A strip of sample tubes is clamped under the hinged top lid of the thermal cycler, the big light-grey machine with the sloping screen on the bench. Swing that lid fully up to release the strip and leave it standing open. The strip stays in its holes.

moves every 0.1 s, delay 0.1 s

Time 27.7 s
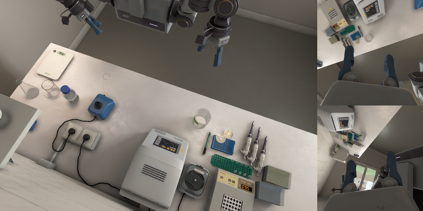C567 R436664406557579480475541588072e377636469 L541643357494597475448518583072e532616422

hold
B503503499
B510510496
B520520493
B530530490
B537537487
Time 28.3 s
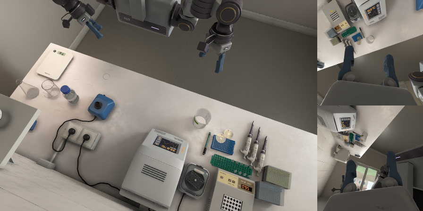C567 R439664399557579479476541588072e379636465 L543643349493597475449518584072e534616416

B542541486
B543543485
B542542486
B538537487
B531530489
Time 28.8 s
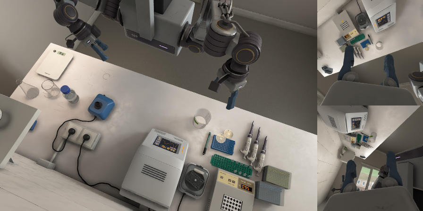C567 R447664372556579476481541589072e391636442 L549643317492597476453518587072e543616385

B522522492
B512513495
hold
hold
hold
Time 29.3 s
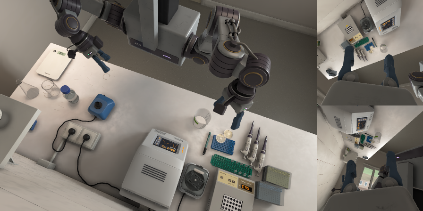C567 R450664362555579475483541590072e396636431 L550643305491597476455518588072e547616370

hold
hold
L489507492500500500460e504502496
L477515483499501500460e509504491
L464528474498502499460e518506487
L455537471495504499500e525508485
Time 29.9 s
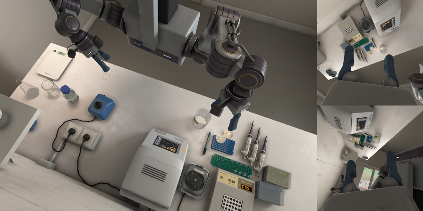C567 R450664363555579475483541590072e396636431 L547645303491597476456518588072e547616369

L451547473492505499462e533511483
L450554480489507499500
L454560490487508499500
L458564498486510499500
L464567507484511499500e535524479
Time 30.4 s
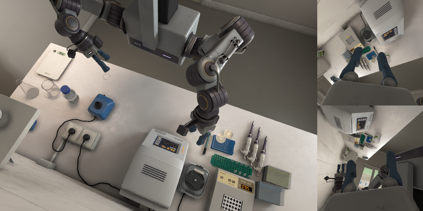C567 R450664362555579475483541590072e396636431 L529665293493595468463527589031e559621362

L470569513483513498500e529524479
L475571518482514498500
L479572521481515497500
L483573523480516497500
L486573524479517496500
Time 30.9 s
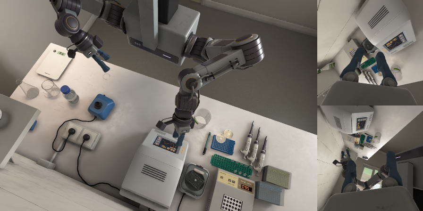C567 R450664363555579475483541590072e396636431 L517693297491585448480549585028e569629354

L488573524477518496500
L488573522476519496500
L488570516477520496500e451544455
L488566510478520496500e456554458
L489555501480517496500e466548469
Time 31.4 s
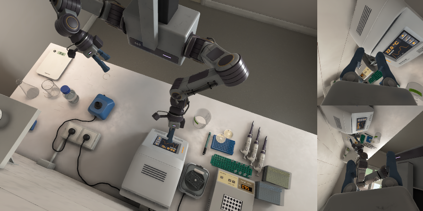C567 R450664363555579475483541590072e396636431 L511723304481566427503575566028e556639340

L492541493483513496500e464530484
L496523491488508497500e473514494
Le481503500
hold
hold
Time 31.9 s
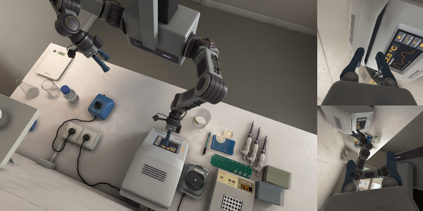C567 R450664363555579475483541590072e396636431 L508739303470550419517586547028e543651332

hold
hold
L495503490
L491506480
L488506473
